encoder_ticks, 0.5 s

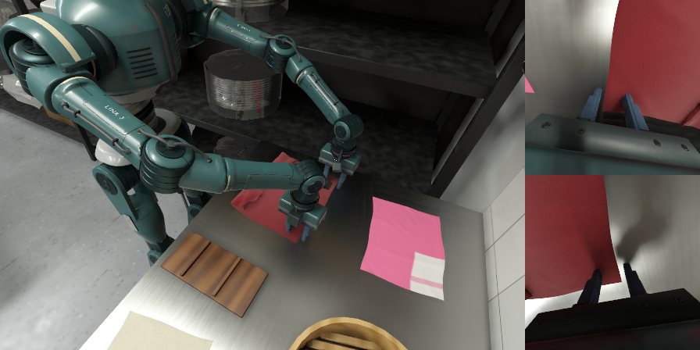R joints 71 11 -95 52 -99 72 -36, 559 -86 873, -1 0 -100, 98 -18 -1, 39. L joints 76 10 -107 37 97 -68 108, 597 150 873, -2 1 -100, -98 17 2, 39. Torso joints 501. Base. Camera 646 -554 1522, -28 67 -69, 91 41 3
2861,2172,963,2639,924,2871,1634,39,2910,2157,829,2472,3150,1272,3281,39,501,0,0,2048

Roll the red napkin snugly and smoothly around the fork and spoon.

2862,2202,954,2720,910,2871,1687,0,2939,2210,784,2594,3159,1300,3347,0,498,0,0,2048
